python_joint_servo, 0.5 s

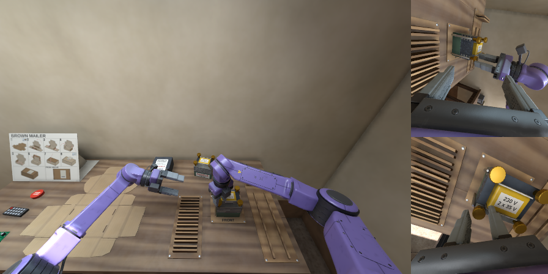R joints 69 40 105 101 36 116 -3, 494 -138 975, -1 0 -100, 40 -92 0, 35. L joints 53 33 126 75 100 85 -13, 552 41 1037, -16 -93 -34, -6 -34 94, 94. Torso joints 831. Base. Camera 138 -13 1566, 82 -13 -56, -16 -99 0
right.servo_j([1.209, 0.692, 1.826, 1.764, 0.636, 2.020, -0.057])
right.gripper.move(0.035)
left.servo_j([0.922, 0.576, 2.196, 1.306, 1.746, 1.478, -0.235])
left.gripper.move(0.094)
torso.move(0.831)
base.move(0.000, 0.000, 0.000)

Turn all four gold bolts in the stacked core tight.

right.servo_j([1.195, 0.688, 1.823, 1.762, 0.632, 2.003, -0.047])
right.gripper.move(0.000)
